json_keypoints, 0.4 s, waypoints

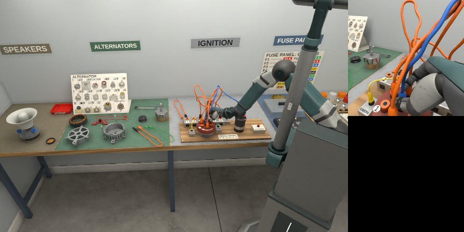R 76 647 992, -41 50 -76, 66 74 12, 8, tips 16 31 124, 16 64 125, 7 43 73. Base. Camera -979 8 1895, 61 53 -58, 65 -76 -2
{"arm": {"points": [125.6, 587.5, 1083.9, 66.8, 636.7, 990.6, 85.1, 657.3, 994.0], "thumb": [15.7, 30.7, 123.6], "index": [15.9, 63.9, 125.2], "middle": [6.6, 43.2, 73.1]}, "base": [0.0, 0.0, 0.000]}

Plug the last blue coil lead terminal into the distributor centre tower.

{"arm": {"points": [128.0, 583.1, 1085.1, 68.0, 631.1, 991.6, 89.2, 654.6, 995.5], "thumb": [14.5, 27.0, 124.2], "index": [14.4, 65.2, 125.2], "middle": [6.6, 43.2, 73.5]}, "base": [0.1, 0.0, 0.000]}
